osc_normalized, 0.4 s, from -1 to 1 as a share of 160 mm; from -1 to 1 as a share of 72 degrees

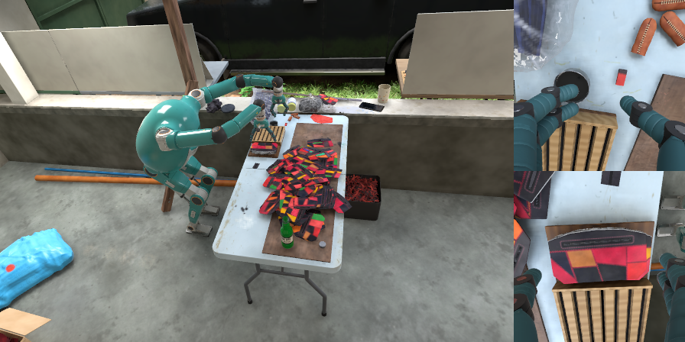R 591 18 110, -1 0 -100, -100 -2 1, 126, tips 0 -75 145, 12 74 147, -12 74 146. L 634 330 91, -1 0 -100, 99 13 -1, 46, tips 0 32 145, 12 -31 146, -12 -31 147. Base. Camera 1078 -1576 1312, -25 71 -66, 97 23 -11

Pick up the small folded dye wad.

[0.000, 0.000, 0.000, 0.000, 0.000, 0.000, -1.00, 0.000, 0.000, 0.000, 0.000, 0.000, 0.000, 0.000, 0.000, 0.000, 0.184, 0.059, -0.052, 0.004, 0.001, -0.063, 0.55, 0.000, -0.033, -0.003, 0.000, 0.027, -0.002, 0.000, 0.030, -0.003, 0.000, 0.000, 0.000]
